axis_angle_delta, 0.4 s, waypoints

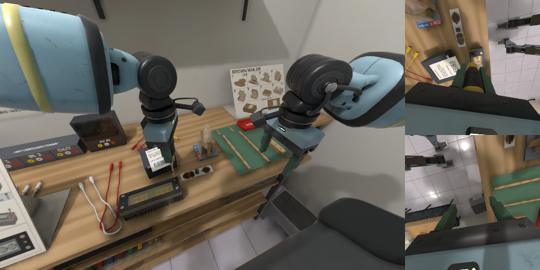R 350 -300 191, -1 0 -100, 100 0 -1, 75. L 468 -39 194, 0 0 -100, -92 39 0, 29. Base. Head -21 39. Camera 193 -31 472, 72 -28 -63, -36 -93 0

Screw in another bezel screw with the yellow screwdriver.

right position: 0.0 0.0 0.0; rotation: 0.34 0.82 0.46 0.1
left position: -0.1 0.3 -0.3; rotation: 0.00 -0.01 -1.00 53.3; gripper: 0.0
base: 0.0 0.0 0.0
